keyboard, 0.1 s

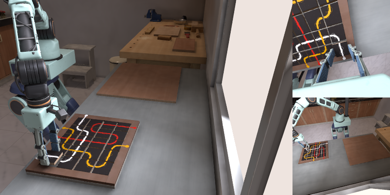R -305 519 616, 0 100 0, -18 0 -98, 54. Base. Camera 573, 1 45 89, 100 -2 0

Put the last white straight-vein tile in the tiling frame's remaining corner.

> f3 x7
